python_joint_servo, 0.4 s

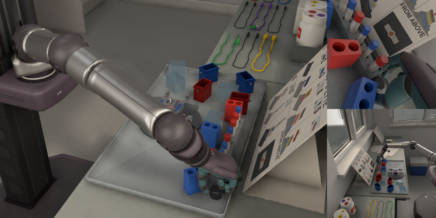R joints 36 72 27 30 8 64 -69, 734 -249 31, 0 0 -100, 81 59 0, 38, tips 15 20 124, 24 73 126, 6 73 125, -10 40 66, -21 39 59. Torso joints 548. Base. Camera 882 -968 778, -30 76 -58, 93 36 -1
arm.servo_j([0.626, 1.255, 0.479, 0.520, 0.145, 1.124, -1.204])
arm.gripper.move(0.038)
arm.move_thumb(0.015, 0.020, 0.124)
arm.move_index(0.024, 0.073, 0.126)
arm.move_middle(0.006, 0.073, 0.125)
arm.move_ring(-0.010, 0.040, 0.066)
arm.move_little(-0.021, 0.039, 0.059)
torso.move(0.548)
base.move(0.000, 0.000, 0.000)

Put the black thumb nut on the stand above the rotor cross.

arm.servo_j([0.623, 1.257, 0.478, 0.514, 0.145, 1.127, -1.202])
arm.gripper.move(0.029)
arm.move_thumb(0.015, 0.024, 0.124)
arm.move_index(0.024, 0.067, 0.126)
arm.move_middle(0.006, 0.068, 0.125)
arm.move_ring(-0.010, 0.040, 0.067)
